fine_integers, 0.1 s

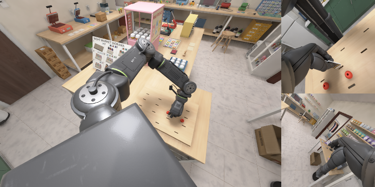R 480 -350 1312, 38 0 -92, 92 0 38, 81, tips 13 -10 103, 18 89 104, 3 90 105, -11 90 102, -24 88 86. L 388 165 917, 0 0 -100, 88 47 0, 0, tips 13 -30 105, 21 -42 105, 5 -44 105, -8 -34 51, -18 -34 46. Base. Head 57 54. Camera 93 61 1474, 32 50 -80, 84 -55 0
48039,-35050,131193,20077,20017,4002,8060,1258,-1039,10328,1774,8902,10426,332,8965,10527,-1054,8995,10216,-2368,8787,8574,38846,16509,91719,16109,26964,20,32,1269,-3002,10455,2072,-4221,10544,544,-4366,10534,-839,-3420,5053,-1819,-3364,4559,0,0,0,9939,9346

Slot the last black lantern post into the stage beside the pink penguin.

48050,-35051,131190,20078,20017,4001,8060,1252,-1034,10330,1776,8897,10428,330,8961,10529,-1056,8989,10218,-2368,8783,8577,38857,16507,92161,16131,26973,7,0,1368,-3739,10258,1938,-3842,10398,485,-4060,10401,-891,-3472,5024,-1808,-3409,4522,1,3,-1,9912,9345
